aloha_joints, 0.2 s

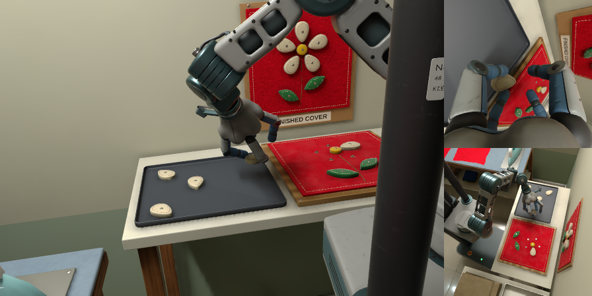R joints 1 -86 36 99 59 49 116, 465 290 73, 54 -34 -77, 10 -89 45, 59, tips 0 -39 157, 39 0 157, 0 39 157, -39 0 157. Torso joints 536. Camera -361 307 409, 92 8 -38, 5 -100 -8
[0.012, -1.495, 0.630, 1.723, 1.034, 0.847, 2.031, 0.37, 0.000, -0.039, 0.157, 0.039, 0.000, 0.157, 0.000, 0.039, 0.157, -0.039, 0.000, 0.157, 0.536]

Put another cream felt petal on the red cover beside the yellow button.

[0.202, -1.672, 0.496, 1.938, 0.917, 0.724, 2.056, 0.36, 0.000, -0.038, 0.156, 0.038, 0.000, 0.157, 0.000, 0.039, 0.156, -0.037, 0.000, 0.156, 0.536]
